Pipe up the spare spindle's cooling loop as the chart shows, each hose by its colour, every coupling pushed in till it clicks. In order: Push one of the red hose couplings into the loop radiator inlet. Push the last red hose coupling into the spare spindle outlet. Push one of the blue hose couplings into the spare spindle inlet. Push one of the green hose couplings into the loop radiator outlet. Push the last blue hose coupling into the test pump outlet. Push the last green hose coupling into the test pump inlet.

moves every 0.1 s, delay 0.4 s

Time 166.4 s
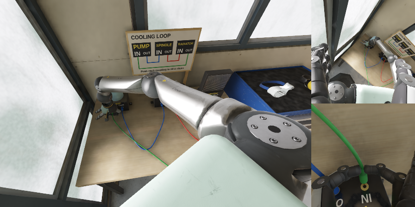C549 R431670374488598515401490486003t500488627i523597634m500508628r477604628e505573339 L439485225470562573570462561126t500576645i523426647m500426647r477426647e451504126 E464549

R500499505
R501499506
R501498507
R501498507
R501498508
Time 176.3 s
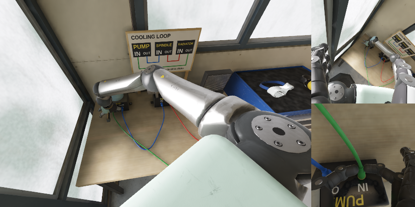C549 R430668379486593535403493478007t500483629i523578645m500508631r477587641e506567342 L439485225470562573570462561126t500576645i523426647m500426647r477426647e451504126 E464549

R500495511
R500495513
R499495514
hold
hold
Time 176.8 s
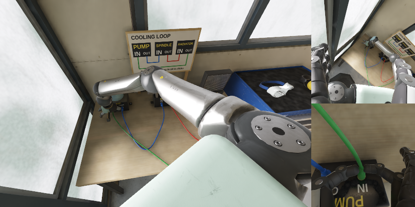C549 R430669380486593534403494478006t500484628i523578645m500507631r477587641e505568342 L439485225470562573570462561126t500576645i523426647m500426647r477426647e450504127 E464549

hold
R501496506
R501497500
R501498499
R501497499
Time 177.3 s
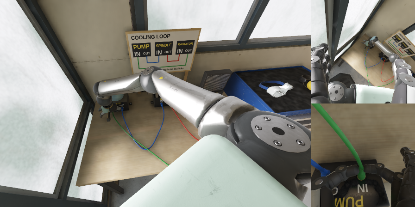C549 R430669381486593534403494478005t500484628i523578645m500507630r477587641e504568342 L439485225470562573570462560126t500576645i523426647m500426647r477426647e450504127 E464549

hold
hold
Rt500510494m500484489
Rt500504498m500494497
R501498500t500499500m500500501
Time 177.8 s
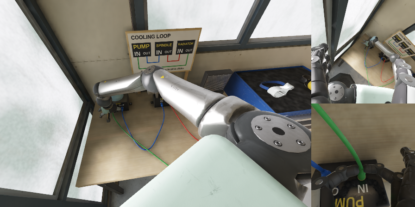C549 R430669379486593535403493478005t500484628i523578645m500507631r477587641e506568341 L439485225470562573570462561126t500576645i523426647m500426647r477426647e451504126 E464549

Rm500501500
Rt500499499
Rm500501499
Rt500497499m500503499
Rt500493500i500508496m500509499r500505497
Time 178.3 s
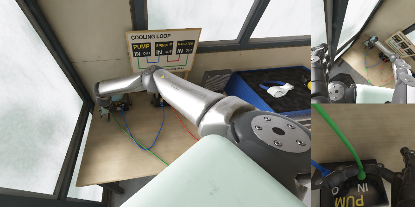C549 R430668379486593535403493478008t500483629i523578645m500508632r477587641e506568342 L439485225470562573570462561126t500576645i523426647m500426647r477426647e451504126 E464549

Rt500489501i500516491m500513500r500508494
Rt500488500i500516490m500514500r500511492
Rt500489500i500515490m500513500r500511492
Rt500491503i500510493m500511500r500508493
Rt500495503i500507495
Rt500498501r500504496
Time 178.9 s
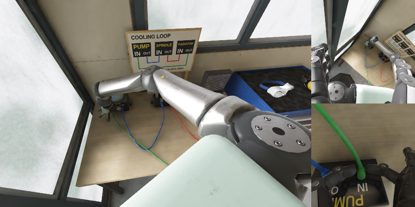C549 R430668379486592535403493478025t500475628i523589639m500518630r477592638e506568341 L439485225470562573570462561126t500576645i523426647m500426647r477426647e451504126 E464549

Rt500499500r500504496
Ri500502498r500504496
R503498500t500498501
R506493494
R510487486
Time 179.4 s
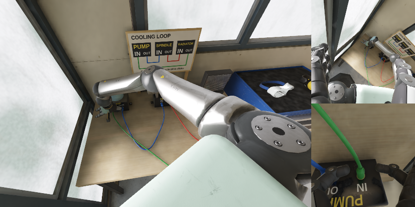C549 R430668379486593535403493478046t500467630i523601631m500531630r477598633e506568342 L439485225470562573570462561126t500576645i523426647m500426647r477426647e451504126 E464549

R514480477t500499500r500504496
R518475472t500501499e519483513
R520470468t500502499r500506494e518479512
R521470466
R519473470
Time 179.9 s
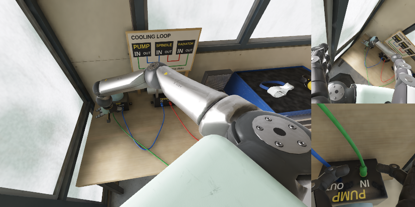C549 R434663373486592535403493478048t500465630i523601631m500531630r477598633e511564345 L439485225470562573570462561126t500576645i523426647m500426647r477426647e451504126 E464549

R516477475r500504496
R512482481
R508487486e500486501
R505493492
hold
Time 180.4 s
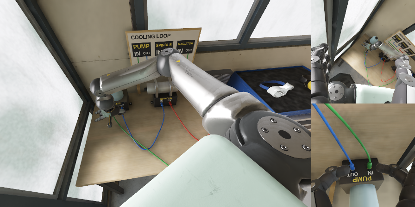C549 R444649358485592536403493478046t500467629i523601631m500531630r477599632e520555351 L439485225470562573570462561126t500576645i523426647m500426647r477426647e451504126 E464549

Rr500504496
hold
hold
Rr500504496
hold
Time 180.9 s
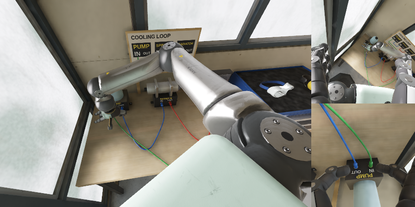C549 R446645354486592536403493478046t500467629i523601631m500531630r477598633e520551351 L439485225470562573570462561126t500576645i523426647m500426647r477426647e451504126 E464549

R501500499
Rr500504496
hold
hold
Rr500506494
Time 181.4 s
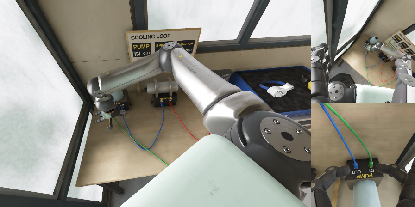C549 R446645354486592535403493478046t500467629i523601631m500531630r477598633e520551351 L439485225470562573570462561126t500576645i523426647m500426647r477426647e451504126 E464549

hold
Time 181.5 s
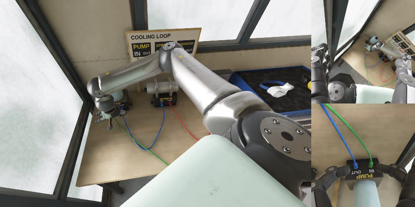C549 R446645354486592535403493478046t500467629i523601631m500531630r477598633e520552351 L439485225470562573570462561126t500576645i523426647m500426647r477426647e451504126 E464549

hold
Rr500504496
hold
hold
hold
hold
Rr500504496
hold
hold
hold
Rr500504496
hold
hold
hold
Rr500504496
hold
Rr500506494
hold
hold
Rr500504496
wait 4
Rr500504496
done
